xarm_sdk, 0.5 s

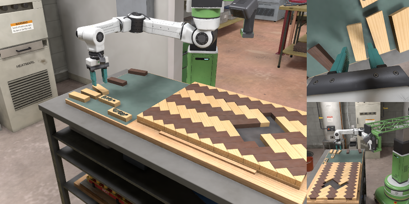R 593 -491 76, 0 0 -100, 72 -69 0, 46. Base. Camera 1833 -20 618, -88 -15 -45, -16 99 -2
arm.set_servo_cartesian([593.2, -490.9, 75.6, -179.9, 0.1, 46.4])
arm.set_gripper_position(419)
base.move(0.0, 0.0, 0.0)

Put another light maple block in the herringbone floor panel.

arm.set_servo_cartesian([627.7, -510.5, 77.3, -179.8, 0.0, 55.6])
arm.set_gripper_position(374)
